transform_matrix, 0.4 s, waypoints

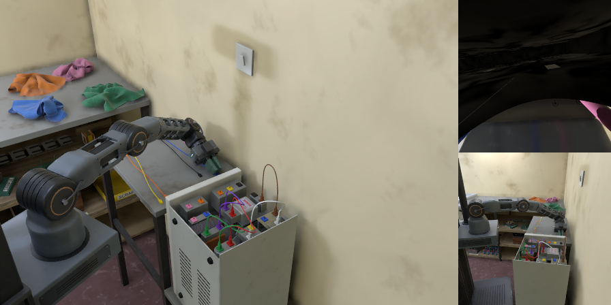R 646 -110 22, -21 -85 -49, 97 -24 -1, 10. Camera -425 -899 968, 69 47 -55, 57 -82 1
matrix: 0.113 0.970 -0.213 0.646 0.477 -0.241 -0.845 -0.110 -0.872 -0.006 -0.490 0.022; gripper: 0.010

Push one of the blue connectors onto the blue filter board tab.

matrix: 0.113 0.970 -0.214 0.645 0.480 -0.242 -0.844 -0.110 -0.870 -0.008 -0.493 0.027; gripper: 0.000
